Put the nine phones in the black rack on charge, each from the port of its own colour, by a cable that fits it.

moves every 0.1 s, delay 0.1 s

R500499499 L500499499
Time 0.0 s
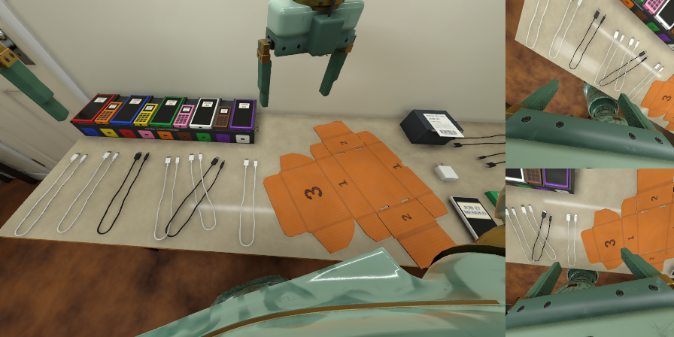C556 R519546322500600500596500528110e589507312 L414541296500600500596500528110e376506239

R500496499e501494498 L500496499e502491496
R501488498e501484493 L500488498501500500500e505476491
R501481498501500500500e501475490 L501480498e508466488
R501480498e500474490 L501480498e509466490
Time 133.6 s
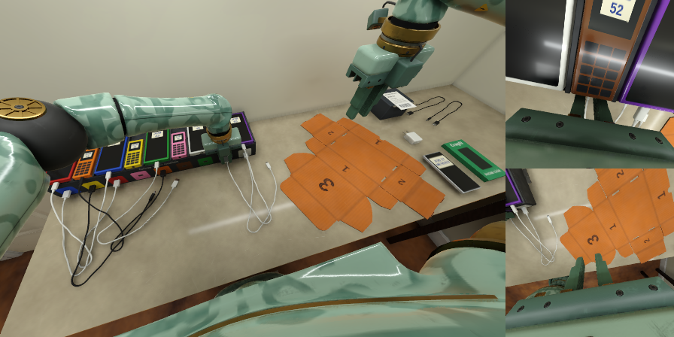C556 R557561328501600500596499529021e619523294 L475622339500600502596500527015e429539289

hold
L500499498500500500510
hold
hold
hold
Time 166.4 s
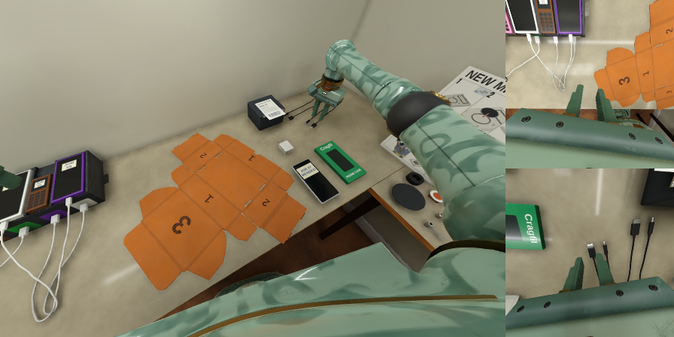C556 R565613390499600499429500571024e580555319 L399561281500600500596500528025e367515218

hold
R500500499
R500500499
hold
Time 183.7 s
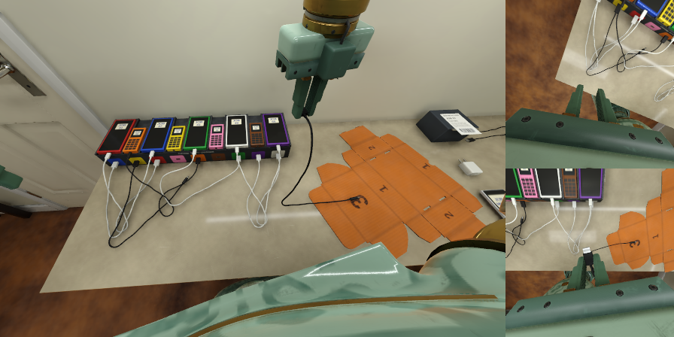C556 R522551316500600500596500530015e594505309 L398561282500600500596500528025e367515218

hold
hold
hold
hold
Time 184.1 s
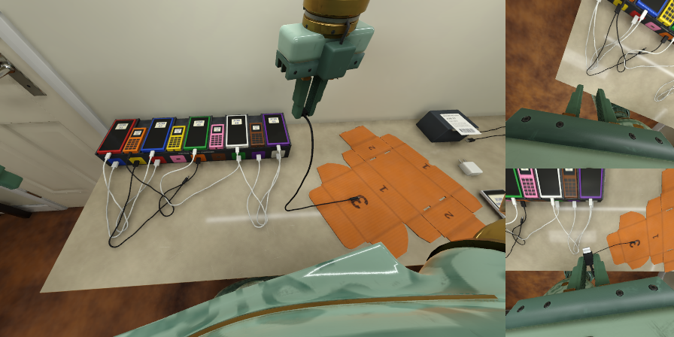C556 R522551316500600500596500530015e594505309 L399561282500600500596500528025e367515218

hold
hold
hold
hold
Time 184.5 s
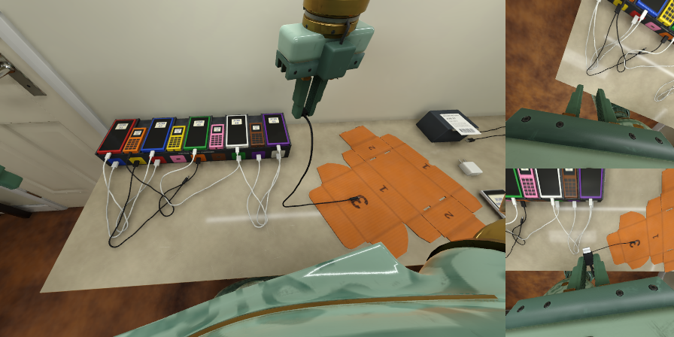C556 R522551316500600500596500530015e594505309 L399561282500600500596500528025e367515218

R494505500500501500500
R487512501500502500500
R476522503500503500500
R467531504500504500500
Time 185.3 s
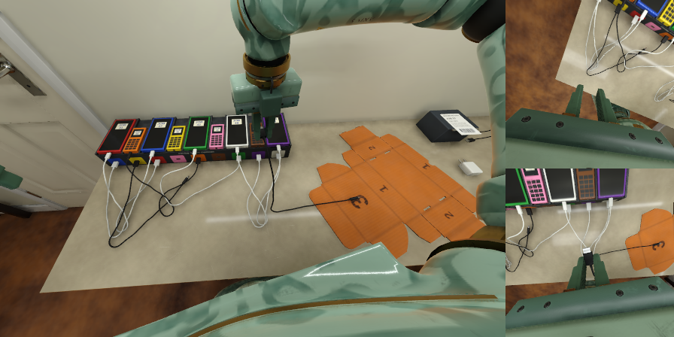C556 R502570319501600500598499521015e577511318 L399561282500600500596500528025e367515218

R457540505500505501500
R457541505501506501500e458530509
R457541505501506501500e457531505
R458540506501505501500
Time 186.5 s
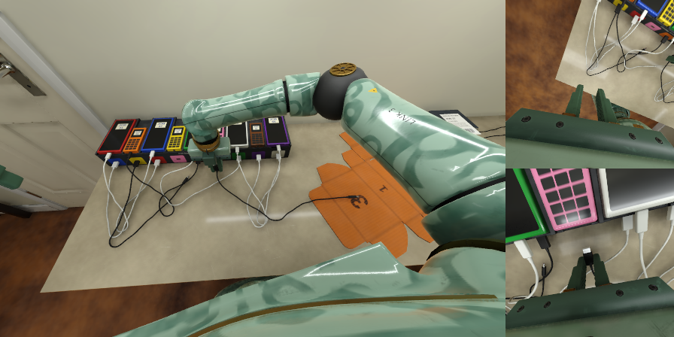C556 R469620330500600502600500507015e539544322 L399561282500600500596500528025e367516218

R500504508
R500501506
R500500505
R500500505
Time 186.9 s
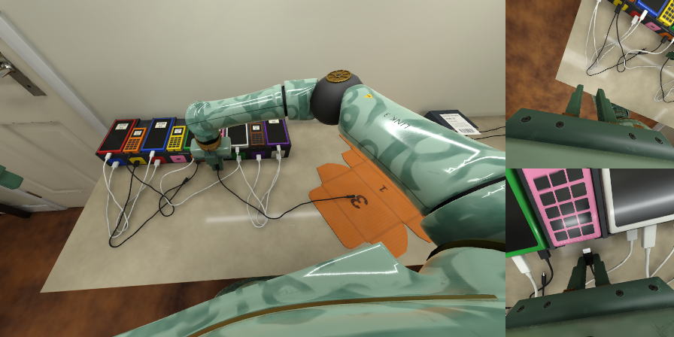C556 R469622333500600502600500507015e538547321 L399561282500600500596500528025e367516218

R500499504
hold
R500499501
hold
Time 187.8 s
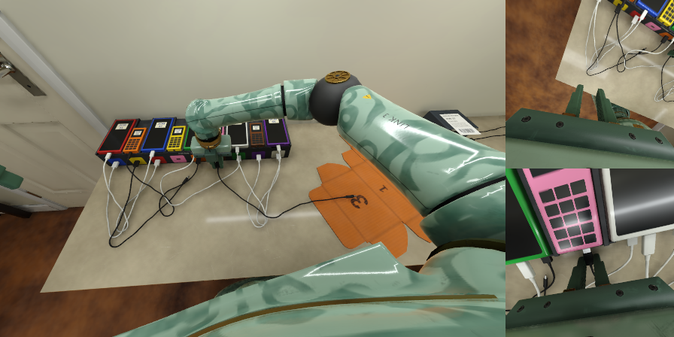C556 R469622335500600502600500507015e538547321 L398561282500600500596500528025e367516218

R500498507
R500499508
R500500508
R500499507
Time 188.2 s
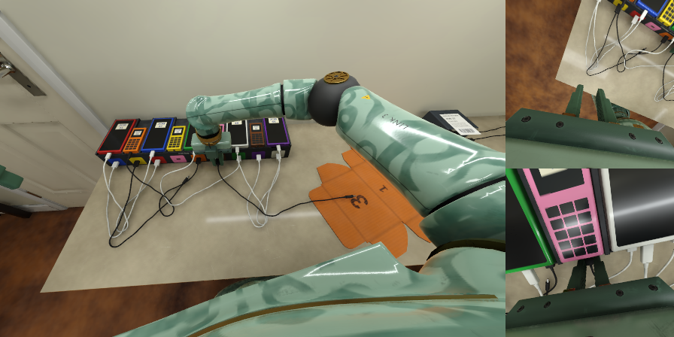C556 R469622338500600502600500507015e537548321 L399561282500600500596500528025e367516218

R500498507
hold
R500499506
hold
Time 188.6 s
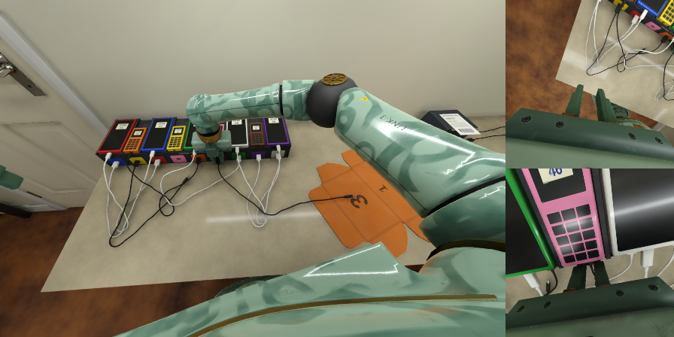C556 R469621339500600501600500507015e537548321 L398561282500600500596500528025e367516218

hold
R500499506
R500499508
R499499509
R499499511
hold
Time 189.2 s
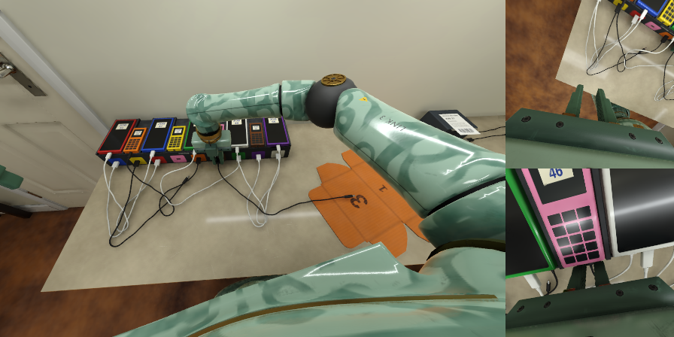C556 R469621340501600500600499507015e536548321 L398561282500600500596500528025e367516218

hold
R500499509
hold
hold
hold
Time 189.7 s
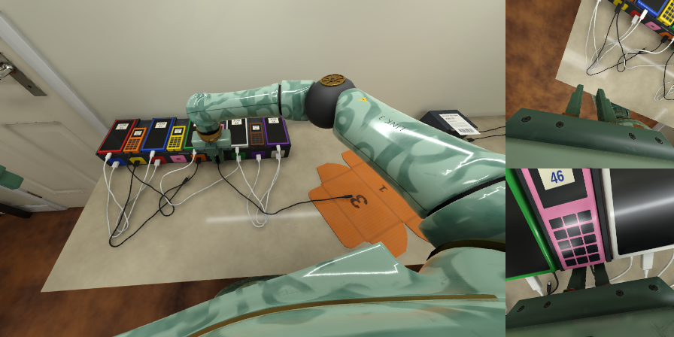C556 R469621340501600500600499507015e536548321 L398561282500600500596500528025e367516218

R500499508
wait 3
R500499505
R500499503
R500499501
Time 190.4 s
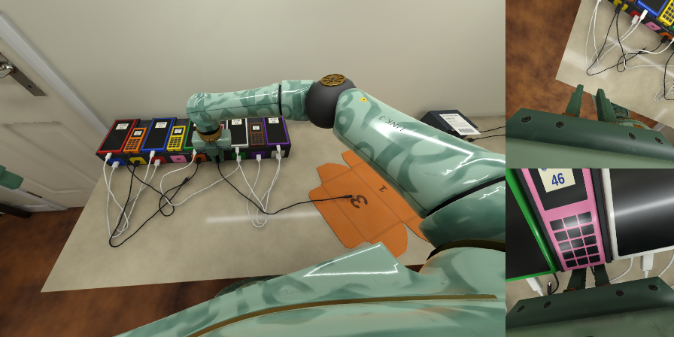C556 R469621341500600501600500507015e536548321 L398561282500600500596500528025e367516218

R500499499
hold
hold
hold
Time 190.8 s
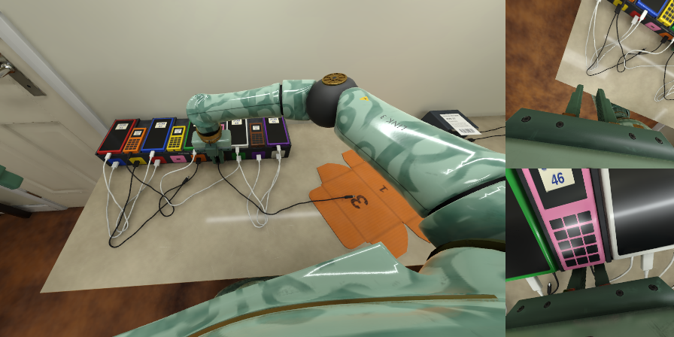C556 R469621340500600502600500506015e537548320 L399561282500600500596500528025e367516218

R500499499500499500510
hold
hold
hold
hold
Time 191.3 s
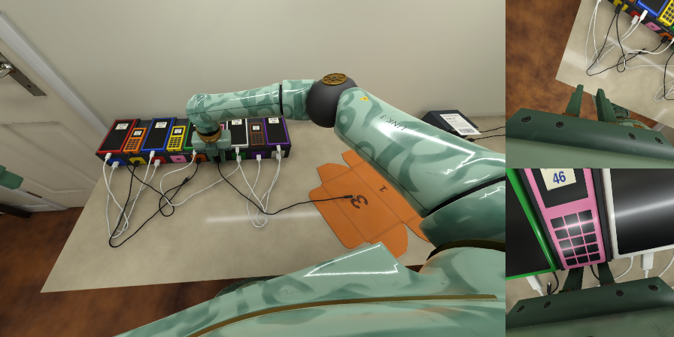C556 R469621340500600502600500507025e537548320 L399561282500600500596500528025e367516218

hold
R501495499 L508502501500504500492
R501489498 L518505503500509500500
R501480496 L533510506500516500500
R501472494 L546513509500521500500
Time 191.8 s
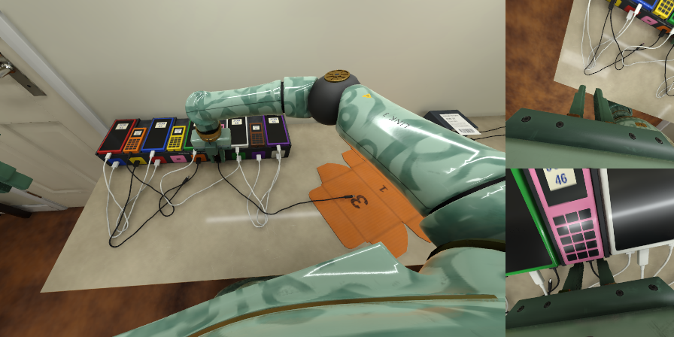C556 R469619340500600502600500507025e537547321 L403563283500600500598500519017e368515220

R502463492 L554516510500525500500
R504456491499500500500 L557517511500527500500
R513455490498500500500 L558518511500528499500
R524459491498499500500 L559518511500528499500
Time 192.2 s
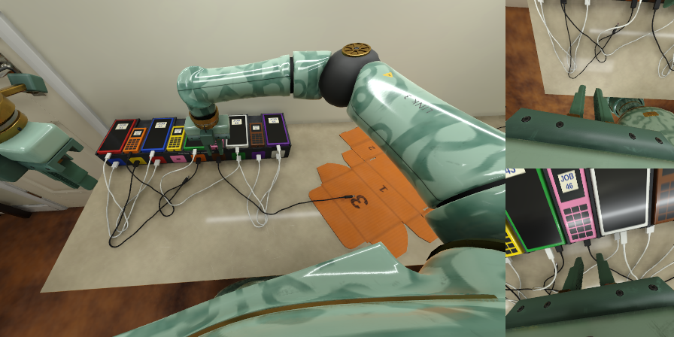C556 R470603336500600502600500507025e540538322 L425570287499600500599501484017e372511236

R538467493499497500500 L559517511500528499500
R548473494499496499500 L559517511501528499500
R553476495499496499500 L559517511501528499500
R554478495499496499500 L558517511501528500500
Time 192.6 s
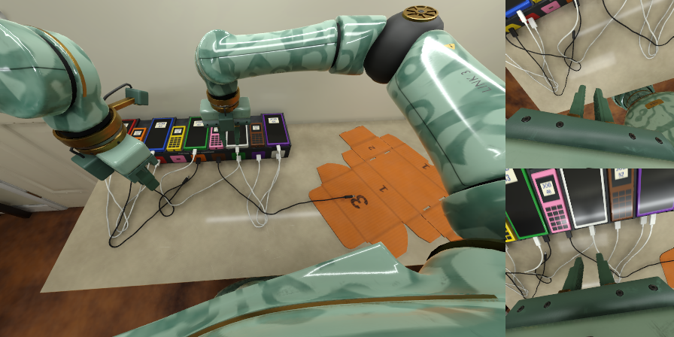C556 R486589334500600501599500511025e555528324 L449577292500600500584500446017e384512258

R555478496499496500500 L558518511500528500500
R555478496499496500500 L558518511500527499500
R555478495499496499500 L556517511501527499500
R555478495500496499500 L551515510501525499500
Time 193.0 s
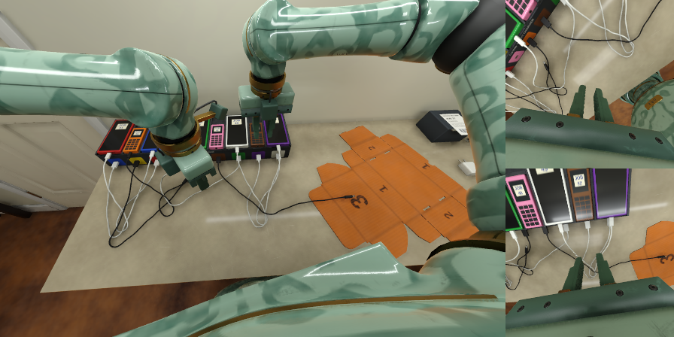C556 R509580332499600500599501517025e578522321 L473584297500600499557499418017e402517277

R555478495500496499500 L539511508501519500500
R555478496499496499500 L526507505501512500500
R555478496499496499500 L513503503501506499500
R554478496499496499500
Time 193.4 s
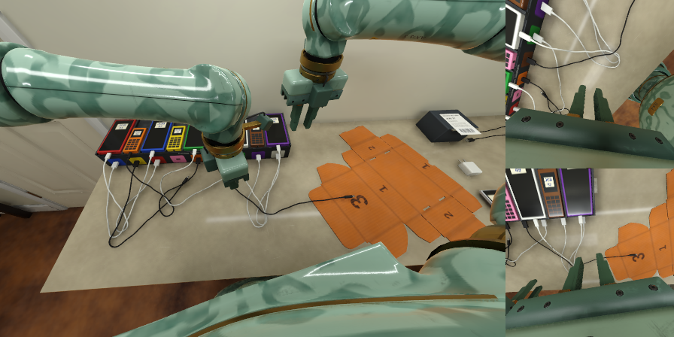C556 R531571331499600500597501523025e599519311 L487589300499600500535500406017e418523285

R552479495500497499500
R548481496500497499500 L500500499500500500500
R536486497
R524491498499498499500
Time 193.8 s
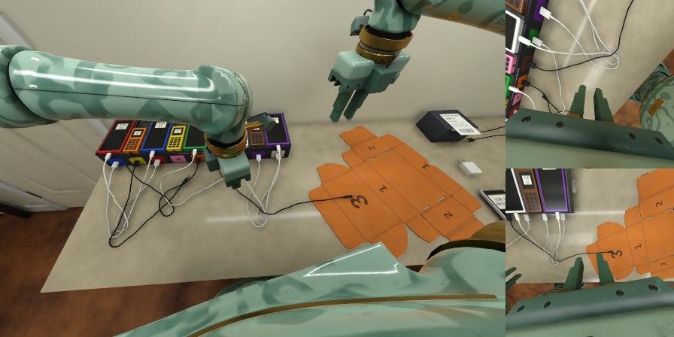C556 R552563329499600501596500527025e615520298 L488589301500600500535500406017e418524286

R512495499 L499499500
hold
R500500500500500500500
R500500500
hold
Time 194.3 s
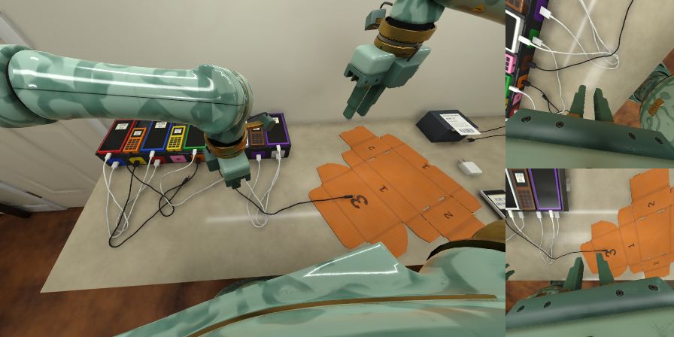C556 R556561329500600500596500529025e619521295 L488589301500600500535500406017e418523286

hold
B500496498
B499489495
B497481491
B496473487
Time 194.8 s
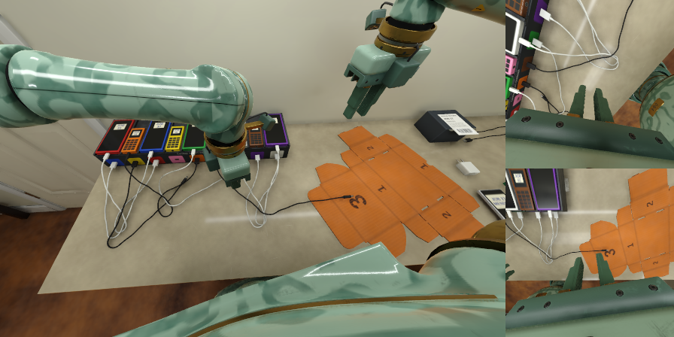C556 R557561329500600500596500528025e619521295 L488589301500600500535500406017e419523286

B495466483
B495460480
B494455478
B493451476
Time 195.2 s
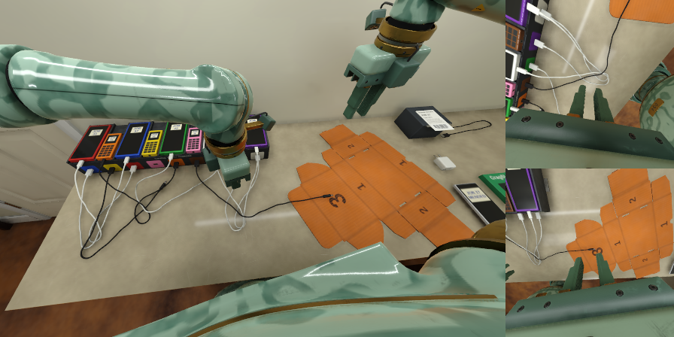C556 R556561329500600500596500528025e619521294 L488589301500600500535500406017e419523286

B492449475
B492448475
B493448475
B493450475
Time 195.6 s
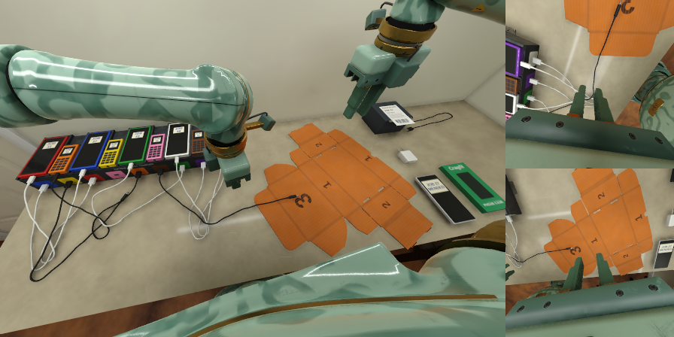C556 R556561329500600500596500528025e619521294 L488589301500600500535500406017e418523286

B493452476
B494456479
B495461481
B495468484
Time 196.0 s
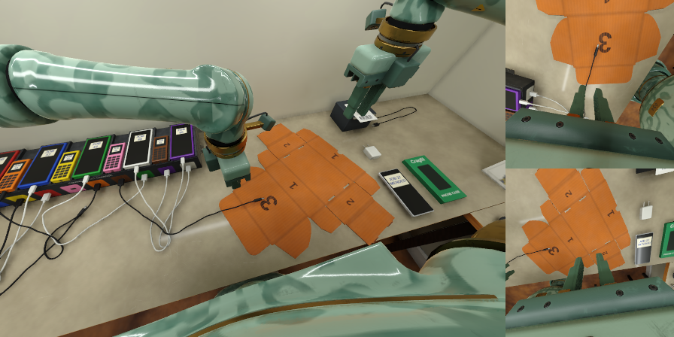C556 R556561329500600500596500528025e618521295 L488589301500600500535500406017e418523286

B496474487
B498482492
B499490495
hold
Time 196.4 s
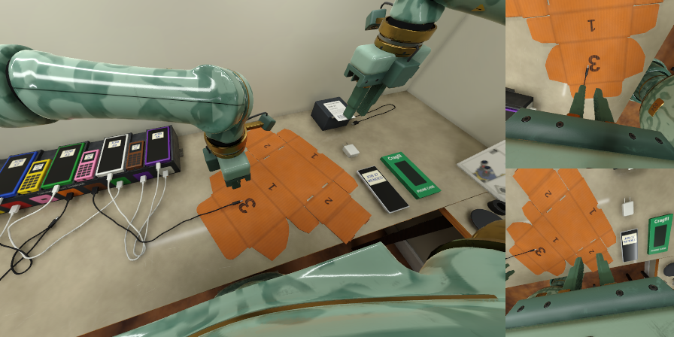C556 R556561329499600500596500528025e618521295 L487589301500600500535500406017e418523286

hold
hold
hold
hold
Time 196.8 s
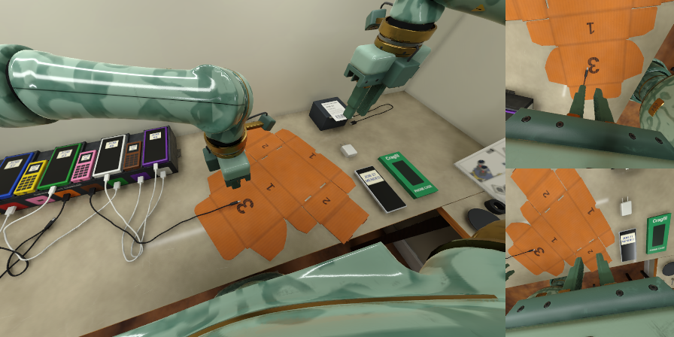C556 R556561329500600500596500528025e619521295 L488589301500600500535500406017e419523286

L500504500
L499509500
L499518500
L498525501
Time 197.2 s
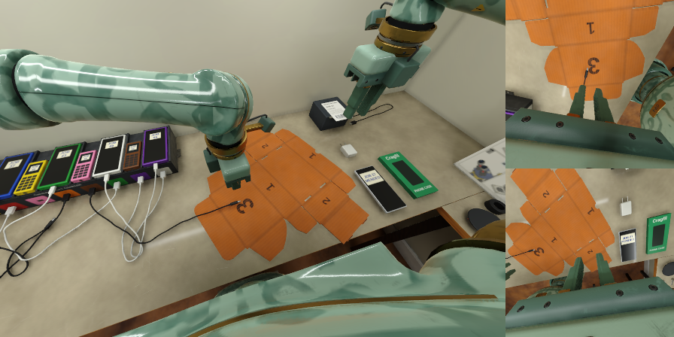C556 R556561329500600500596500528025e619521295 L488591301500600500535500406017e418525286

L498531501500499500500
L498533501
L498532501
L498529501
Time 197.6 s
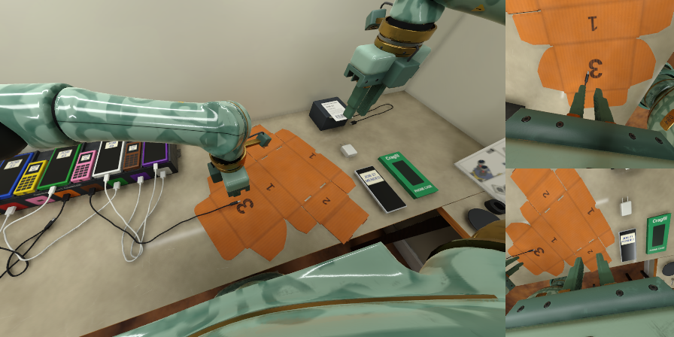C556 R556561329500600500596500528025e619521294 L487603301500600499536500407017e418533287

L499521500
L500514500
L500506500
hold
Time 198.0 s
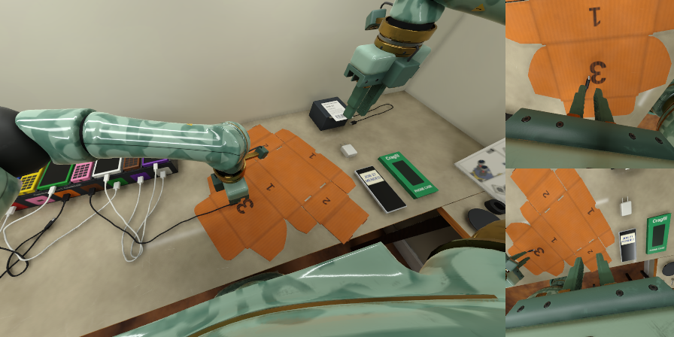C556 R556561329500600500596500528025e619521294 L486613301500600500536500407017e419540287

hold
hold
hold
L498504499
L496510499
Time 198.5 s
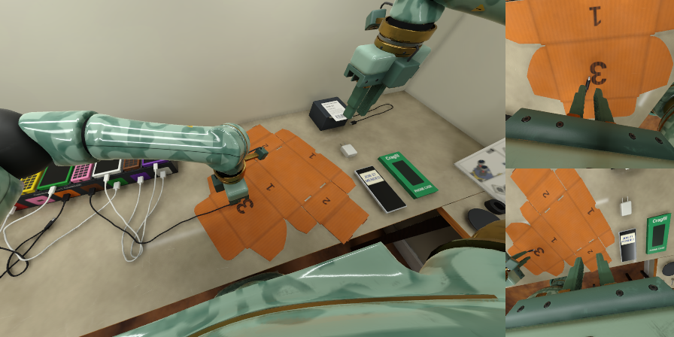C556 R556561329500600500596500528025e619521294 L486613302500600500536500407017e418541287

L493517499
L492521499
L494521499
L496517499
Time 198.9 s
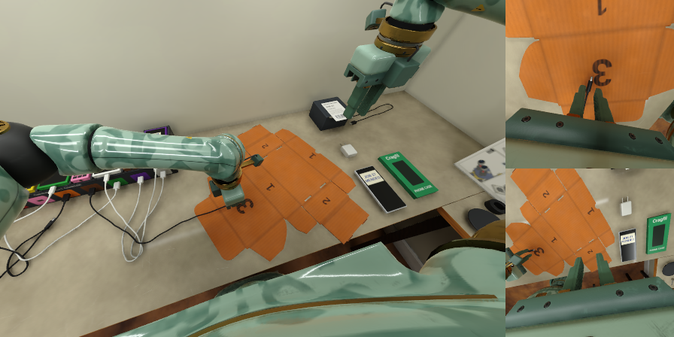C556 R556561329500600500596500528025e619521294 L484621301500600500536500407017e417545286

L498512499
L500508499
L501504500
L500501500
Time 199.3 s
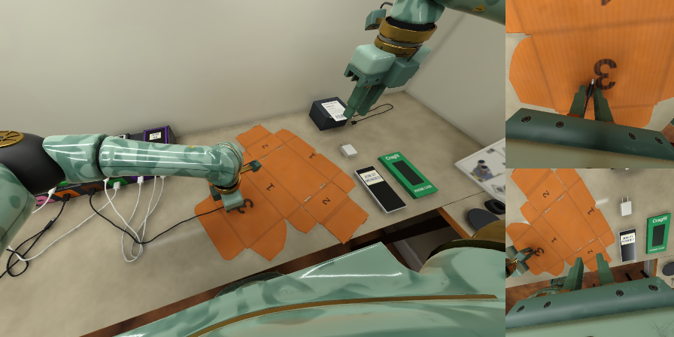C556 R556561329500600500596500528025e619521294 L483626301500600500536500407017e416549285

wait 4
L500501500
L500502500
L500503499
L500504499
L500505499
hold
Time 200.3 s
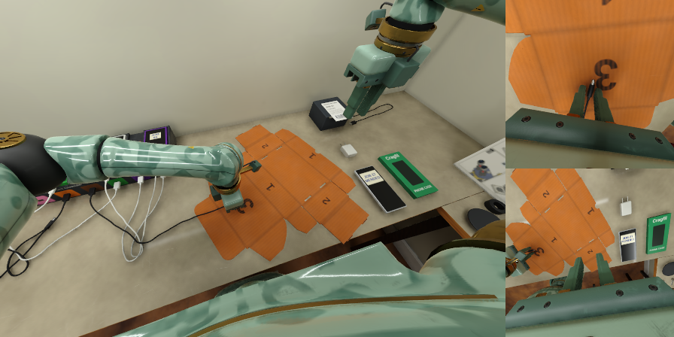C556 R556561329500600500596500528025e619521295 L483626301500600500536500407017e416550285

hold
L500504499500500500483
L500503499
L500502500
hold
L500501500
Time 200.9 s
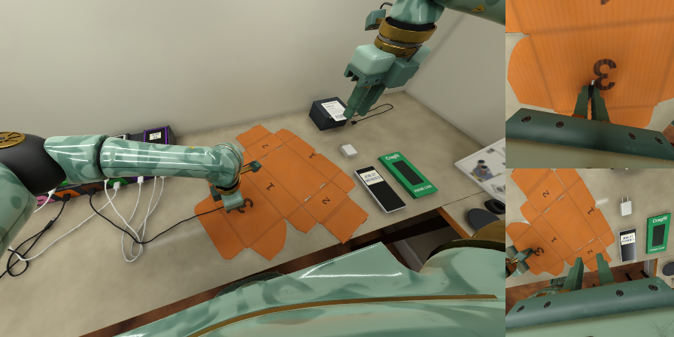C556 R556561329500600500596500528025e619521295 L483626301500600500536500407008e416550285

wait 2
L498496500
L495490500500499500500
L490479500500497500500
L485471500500494500500e483481496
L474465501500486500500
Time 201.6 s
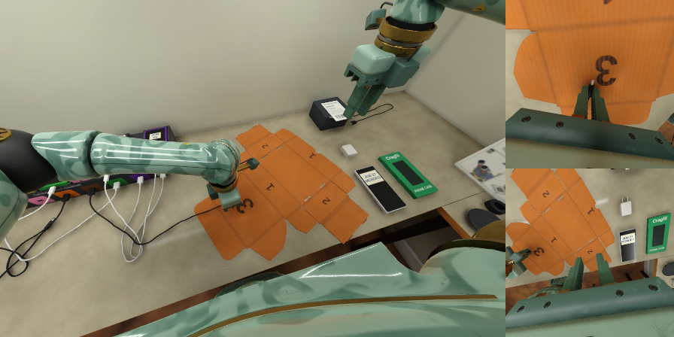C556 R556561329500600500596500528025e619521294 L481622301500600500538500407008e414546285

L465463501500478500500
L457464501499470500500
L451469500499466500500
L445480500499464500500
